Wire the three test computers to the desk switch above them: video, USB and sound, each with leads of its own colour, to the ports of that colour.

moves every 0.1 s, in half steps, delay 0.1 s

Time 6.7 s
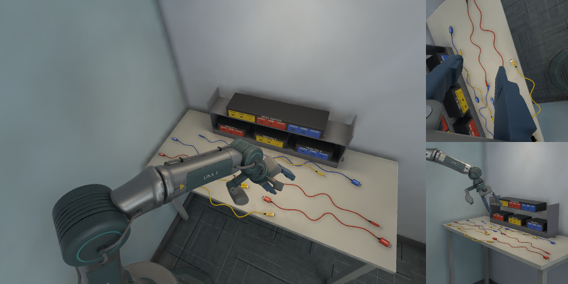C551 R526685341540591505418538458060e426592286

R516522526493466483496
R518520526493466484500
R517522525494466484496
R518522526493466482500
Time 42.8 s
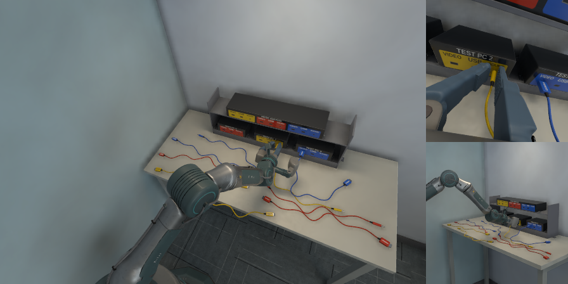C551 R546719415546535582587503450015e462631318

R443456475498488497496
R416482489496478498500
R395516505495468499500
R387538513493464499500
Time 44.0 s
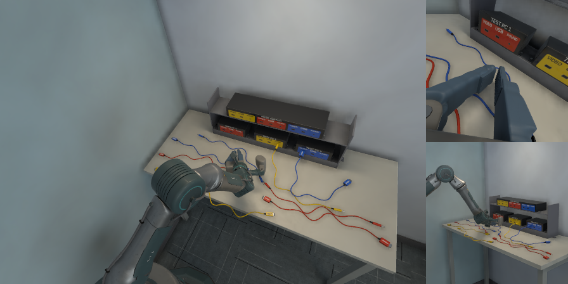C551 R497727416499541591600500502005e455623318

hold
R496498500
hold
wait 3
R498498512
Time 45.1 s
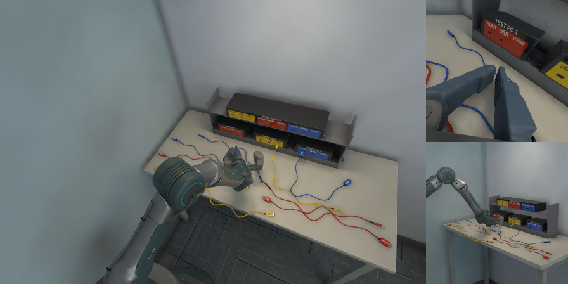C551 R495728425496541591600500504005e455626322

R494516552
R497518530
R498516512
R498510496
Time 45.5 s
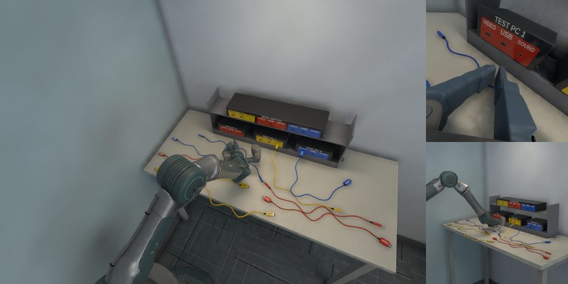C551 R494732435496541591600500504005e454632329

R499500486
R499498474500496498500
R499498464500494500500
R501498454500490500500
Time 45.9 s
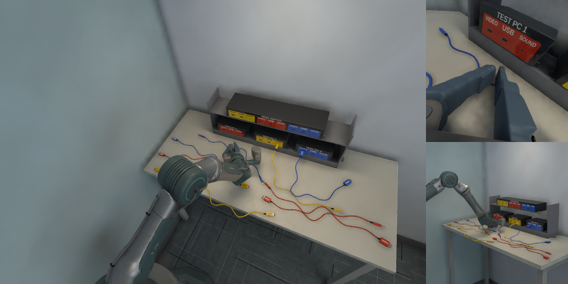C551 R494733431495540591600499506005e455633328

R500498446498488500500
R501498444498488500500
R500498444500488500500
R499498443500488500500
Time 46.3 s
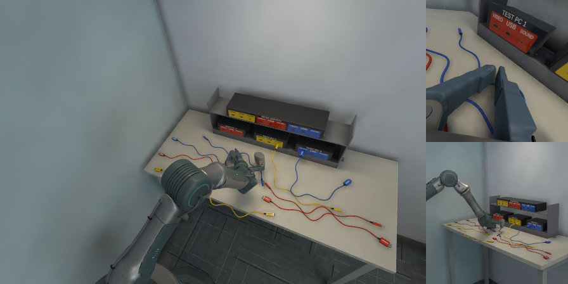C551 R495733421488541591599499513005e458631323

R499498443498488500500
R500498443498486500500
R499496445500486500500
R502496445500488500500
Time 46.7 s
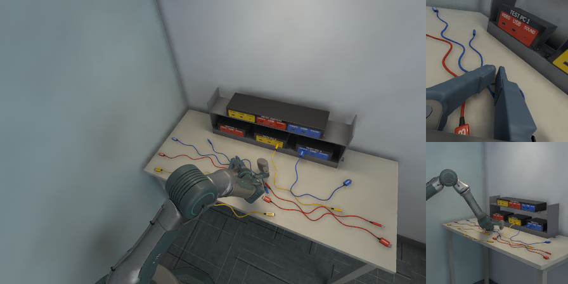C551 R495733409480541589598499522005e462629317

R500496449500488500500
R498498460500490500500
R498496472500494500500
R496488486
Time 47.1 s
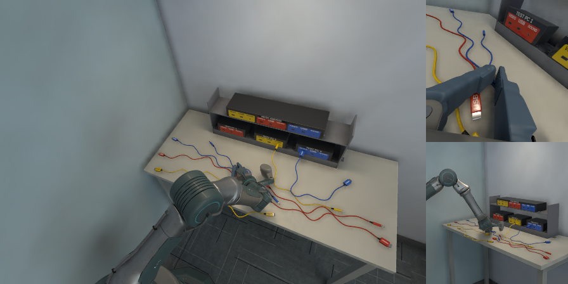C551 R495733400474541588596499529005e466629312

R497478495
R497464501
R497456503
R497462503
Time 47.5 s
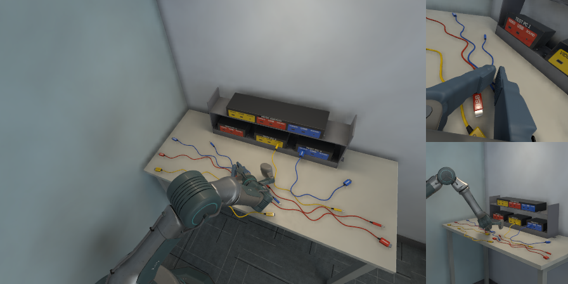C551 R495728399473541587596499530005e464626310

R497476501
R497488501
R498494499
hold
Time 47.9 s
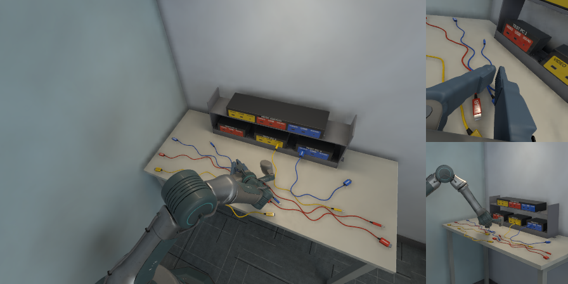C551 R495724399473541587596499530005e462623309

hold
R491496508501498498504
R483496522503494499513
R470496541504492499500
R458498557507488498525
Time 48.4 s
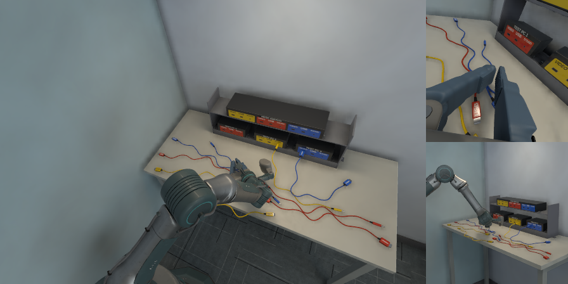C551 R494724401472540587595498531006e462624310

R447496572510486497500
R442494577510484498513
R444494575510486498500
R448494569510486499507
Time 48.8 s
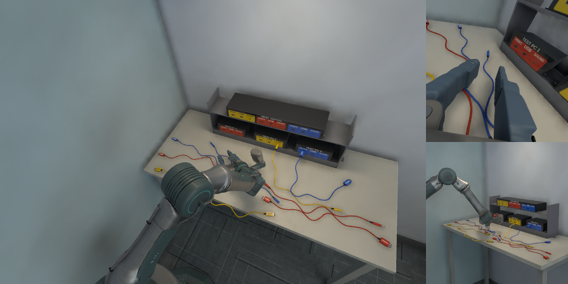C551 R484724416464536586591495540042e459628319

R456496557508488498500
R465496544507492498503
R476496529504494498500
R484496521503496500500
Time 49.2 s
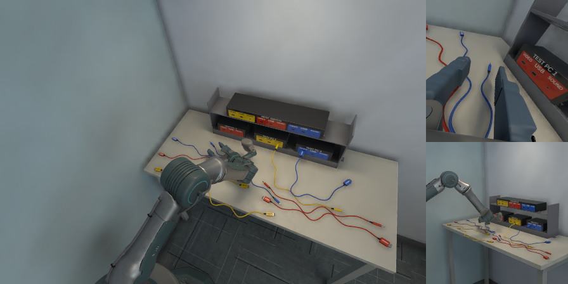C551 R475723428457532584588492548052e457633327

R490496510
hold
hold
hold
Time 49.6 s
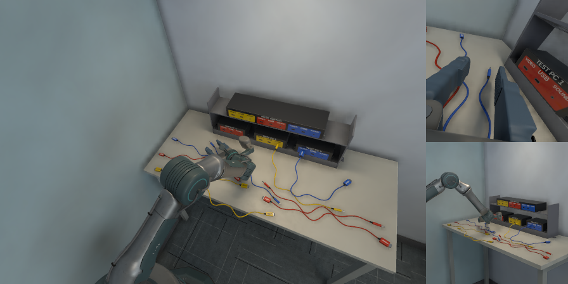C551 R473723431455531584587491549052e456634328

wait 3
R493502507500498500493
R485508519501498499476
R475516531500496497500
R470520538499494499467
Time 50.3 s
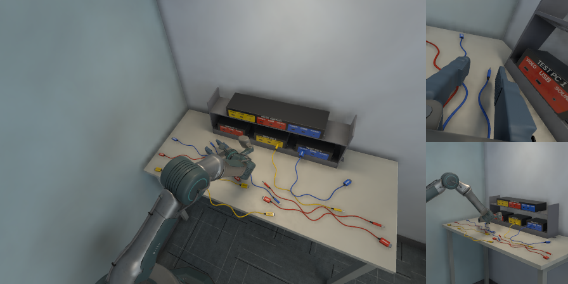C551 R472724433455531584586491550052e456635330

R473522538500494500500
R475524529500496500500
R483520516
R491516505
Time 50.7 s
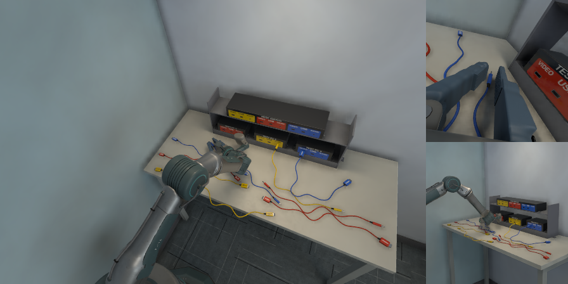C551 R467729440452531582584491553019e455641335

R496514498
R496512498
R496508498
R497504500500500500482
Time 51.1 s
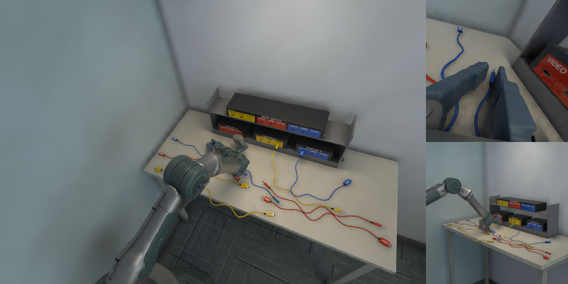C551 R466733441452531582584491553018e455644336

hold
hold
hold
hold
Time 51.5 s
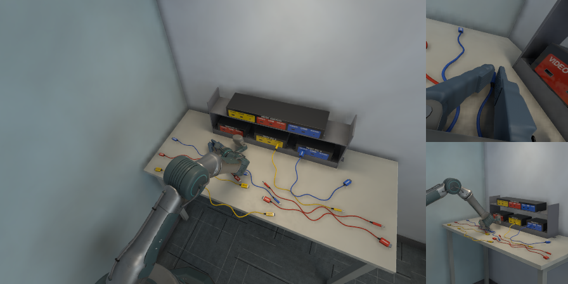C551 R466733441451531582584491554007e455644337

hold
R501488499500502497500
R504472496
R519446485500508497500
R540434472501514499500
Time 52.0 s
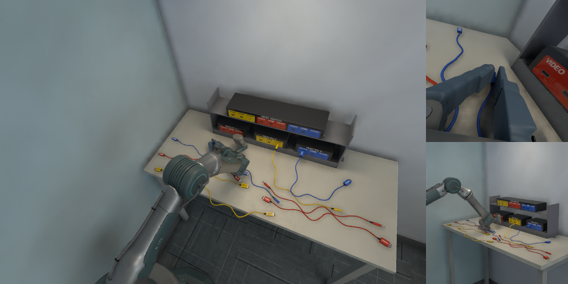C551 R466731441452531582584490553007e454642336

R568438461500520500500
R587458458497524503500
R599470457496526504500
R602476454496528505500
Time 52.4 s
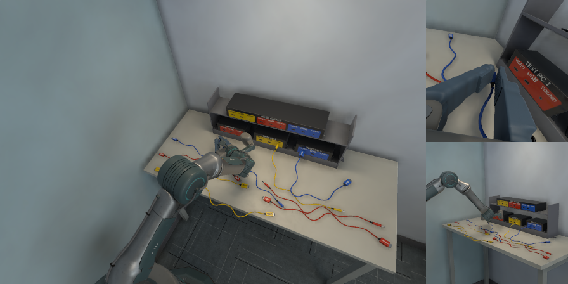C551 R479720434464532588591491541007e455632328

R600478452498528503500
R600480453496528503500
R600484452496528503500
R602488452497528503500
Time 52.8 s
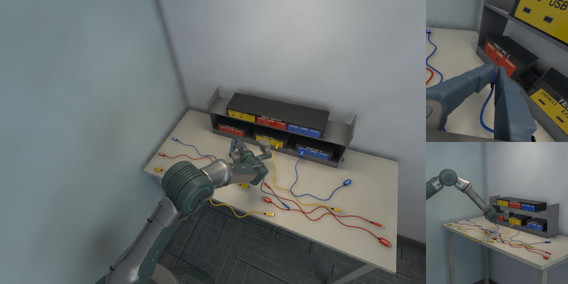C551 R501716425480533592597495523007e460629319

R603490452499528504500
R603492451499528504500
R603492451500528502500
R602494451500528502500
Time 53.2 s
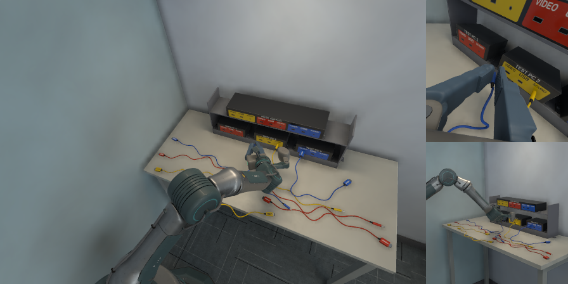C551 R522714414498534594600498503007e465628313

R601496452500526502500
R602496451502526502500
R601498450502526502500
R601500449502526502500
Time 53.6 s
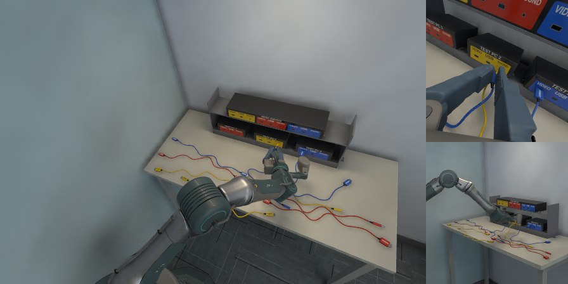C551 R544714404514534593599500485007e470631307

R601504449502526501500
R600506451502524501500
R599510451503524501500
R593512453504522500500
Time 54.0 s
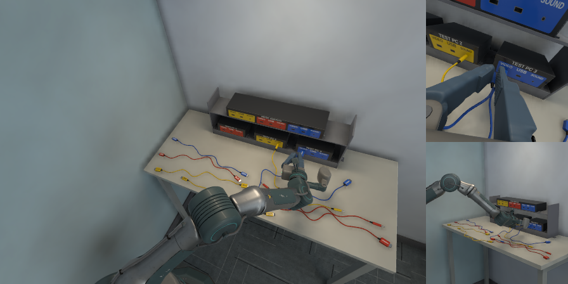C551 R566715394530532590595502468007e477637303

R580512458504520500500
R565510468503516498500
R543504478502512499500
R524502486
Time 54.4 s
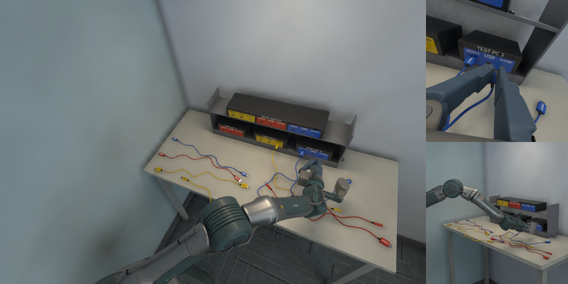C551 R583718385542530586589503456007e482645300

R510498493500504500500
hold
hold
hold
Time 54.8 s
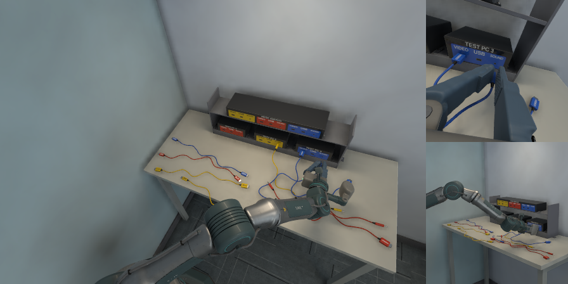C551 R587719383544530584588504452007e483646300

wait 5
R502496509
R506498518499504498500
R508500524
R508496524500504497500
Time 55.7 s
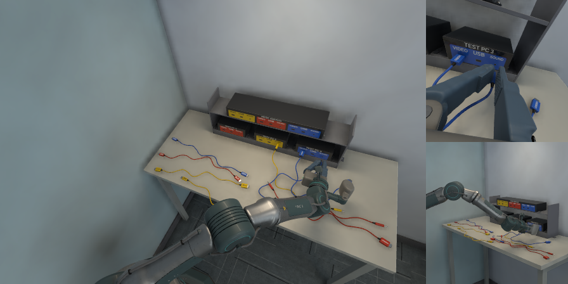C551 R588719385545530584587503452007e483647301

R507496520
R506496515
R505496511
R503496510
